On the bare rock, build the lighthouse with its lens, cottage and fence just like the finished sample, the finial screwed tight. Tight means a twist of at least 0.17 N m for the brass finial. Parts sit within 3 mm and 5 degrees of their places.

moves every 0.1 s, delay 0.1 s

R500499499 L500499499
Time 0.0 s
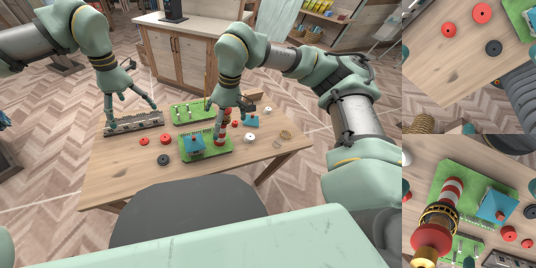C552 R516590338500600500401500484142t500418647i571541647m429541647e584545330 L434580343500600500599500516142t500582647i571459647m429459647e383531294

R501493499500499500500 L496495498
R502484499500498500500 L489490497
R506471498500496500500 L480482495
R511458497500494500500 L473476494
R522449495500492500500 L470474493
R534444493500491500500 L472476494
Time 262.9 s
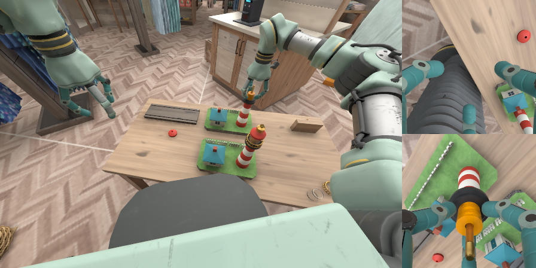C552 R557596382499600500497500400037t500474646i523513646m477513646e597542323 L427567326499600500511500599068t500542647i537479647m463479647e376526282

R500478499
R500467498
R505460495
R513457489500498500500
R525464480500496500500
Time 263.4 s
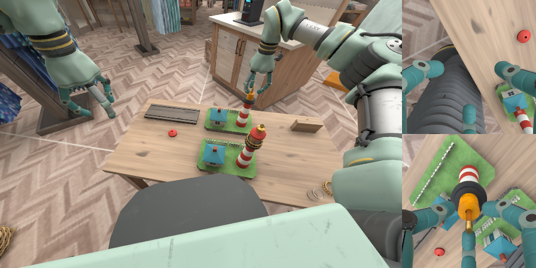C552 R557586381499600500497500400038t500473647i523513646m476513647e596537323 L427567326499600500511500599068t500542647i537479647m463479647e376526282

R537477471500494500500
R544492466500492500500
R544501467500491500500
R538505471500491500500
R530505477500491499500
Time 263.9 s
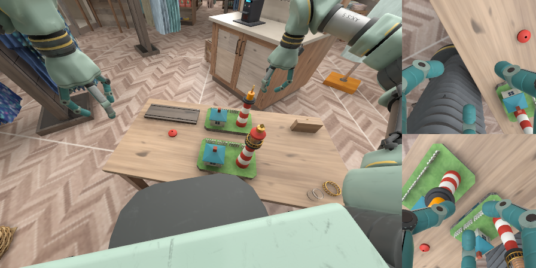C552 R570580373499600500505500400038t500473647i523513646m476513647e608533314 L427567326499600500511500599068t500542647i537479647m463479647e376526282

R520504483500493499500
hold
hold
hold
hold
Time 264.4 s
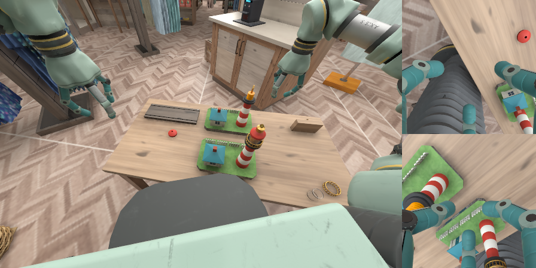C552 R578582367500600500513500401038t500473647i523513646m476513647e615534307 L427567326499600500511500599068t500542647i537479647m463479647e376526282

B500501499
B502509493
B506523480
B511539467
B514549458
B515553457
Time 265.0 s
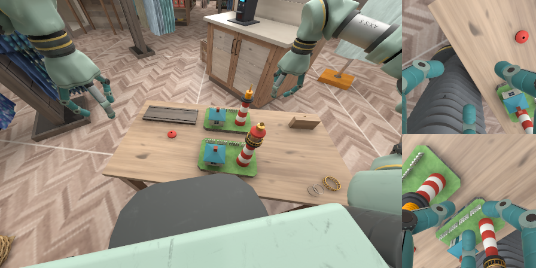C552 R576582365499600500512500401038t500473647i523513646m476513647e609534304 L425566326498600500513500599068t500542647i537479647m463479647e370526283

B513548460
B510536470
R508501498500500501500 B505519483
hold
hold
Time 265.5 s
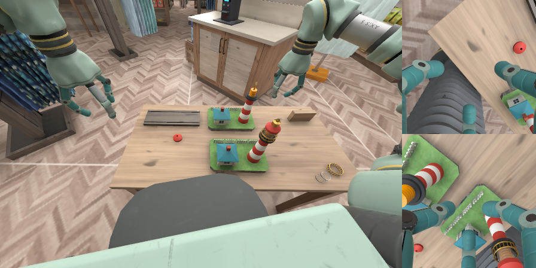C552 R580581366501600500514500401038t500473647i523513646m476513647e620534306 L430567325500600500511500599068t500542647i537479647m463479647e381526280

hold
hold
hold
hold
hold
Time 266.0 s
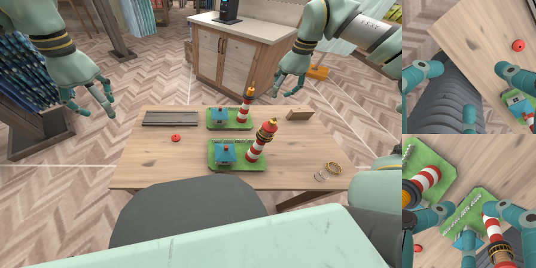C552 R578581368500600500514500401038t500473647i523513646m476513647e616534309 L428566327499600500511500599068t500542647i537479647m463479647e377525282

hold
R506503493t500499500i501501501m499501500
R510507487t500495500i505503501m496503500
R517513479 L499499499
R523517472i504502500
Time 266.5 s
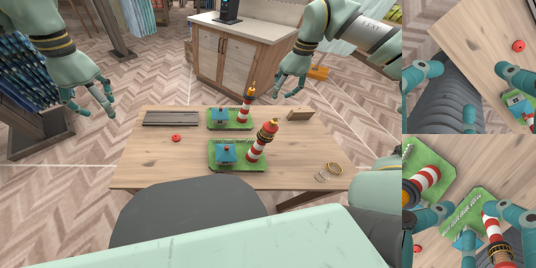C552 R580582366500600500514500401041t500471647i524514647m475514647e618534307 L429566327499600500511500599068t500542647i537479647m463479647e378525282

R530523464
R536527458
R540531454
R541533453
R541534452
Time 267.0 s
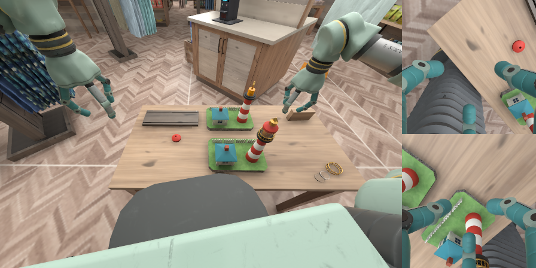C552 R591591354500600500514500401048t500468647i528516647m472516647e629541295 L429566327499600500511500599068t500542647i537479647m463479647e378525282

R541534452
R541534451
R541535451
R541536452
R541536452
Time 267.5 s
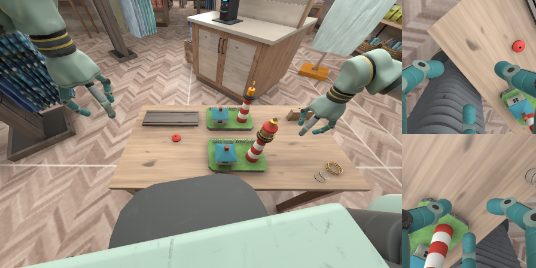C552 R607605336500600500514500401048t500468647i528516647m472516647e640550273 L428566327499600500511500599068t500542647i537479647m463479647e378525282

R540536452
R540537453e507513444
R539538454e504513448
R537538456e501513453
R533536461
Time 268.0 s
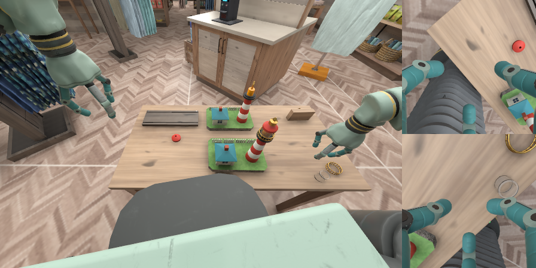C552 R621618320500600500514500401048t500468647i528516647m472516647e644555251 L428566327499600500511500599068t500542647i537479647m463479647e378526282

R528533467
R520529475
R513524483
R507515490
hold
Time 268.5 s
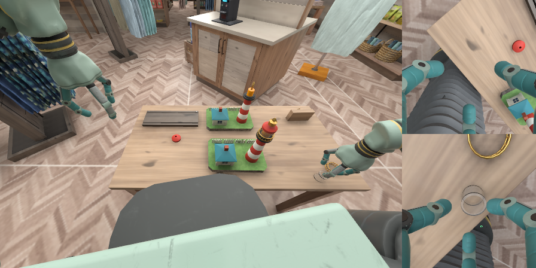C552 R633633307500600500514500401048t500468647i528516647m472516647e644559239 L428567327499600500511500599068t500542647i537479647m463479647e377526283

R501502497
hold
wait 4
R499498500
R498497500
hold
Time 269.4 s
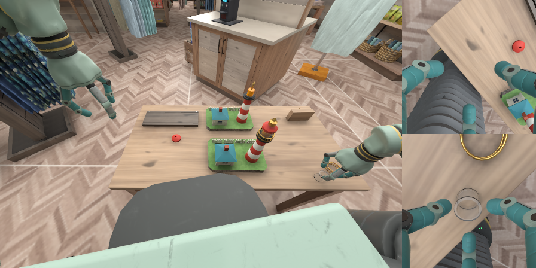C552 R634635306500600500514500401048t500468647i528516647m472516647e644559238 L428567327499600500511500599068t500542647i537479647m463479647e377526283

hold
hold
hold
R499503499
R499509499
R499516499
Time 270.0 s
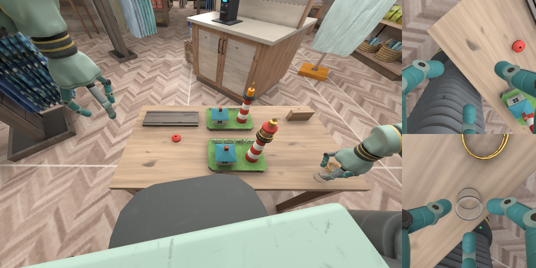C552 R634635306500600500514500401048t500468647i528516647m472516647e644559238 L428567327499600500511500599068t500542647i537479647m463479647e377526283

R499521499
R500522499e500506509
R500519499
R500513499
hold
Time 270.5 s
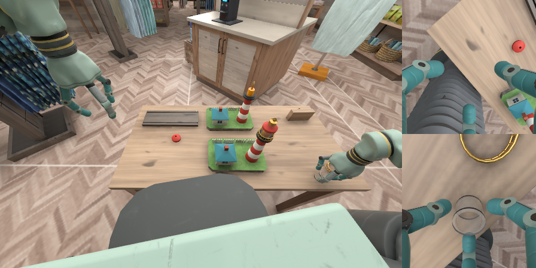C552 R634643306500600500514500401048t500468647i528516647m472516647e644560240 L428567327499600500511500599068t500542647i537479647m463479647e377526283

hold
hold
hold
Rt500505500i496498500m504497500
Rt500506500i495498500m505497500
Rt500506500i495498500m505497500
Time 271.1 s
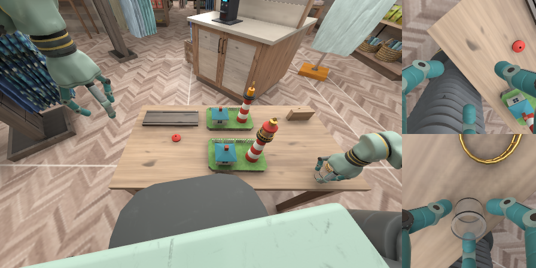C552 R634644306500600500514500401045t500470647i527515647m474515647e644560241 L428566327499600500511500599068t500542647i537479647m463479647e378526283

Rt500506500i495497500m505497500
Ri495497500m505497500
Rt500503498i496498498m504498498
Rt500507497i491495496m509495496
Rt500511495i487492493m514492493
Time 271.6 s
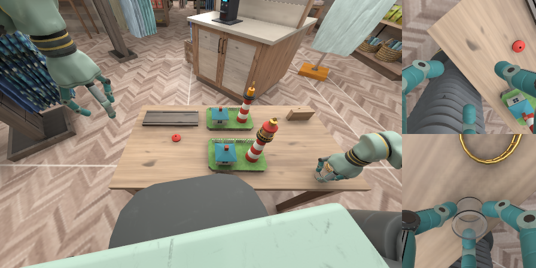C552 R634644306500600500514500401035t500475647i522513647m478513647e644560241 L428566327499600500511500599068t500542647i537479647m463479647e378526283

R499497499i487492494
R498492500
R496485502
R491477508
R485469515
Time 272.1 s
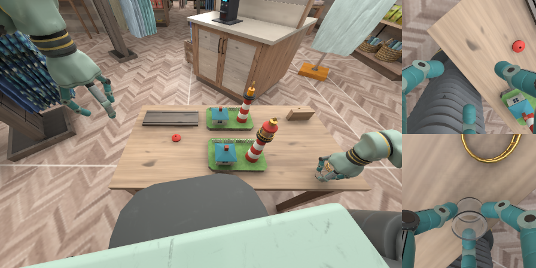C552 R634642307500600500514500401033t500476646i522513646m479512646e644560240 L428566327499600500511500599068t500542647i537479647m463479647e378526283

R478462525
R471457532
R466454538
R462452541
R460452543
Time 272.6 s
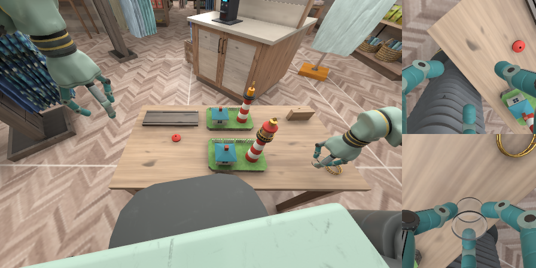C552 R625628317500600500514500401033t500476646i522513646m479512646e644557249 L428566327499600500511500599068t500542647i537479647m463479647e378526283

R459453544
R459454545
R459454545
R458454546
R458455546e477476560
